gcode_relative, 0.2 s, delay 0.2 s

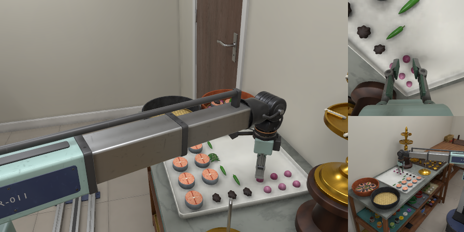R 319 -783 47, 0 0 -100, 87 -50 0, 33. Base. Camera -326 -384 647, 86 -17 -48, -21 -98 -3

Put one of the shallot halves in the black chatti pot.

G91 G1 X-0.1 Y-0.1 Z-5.3
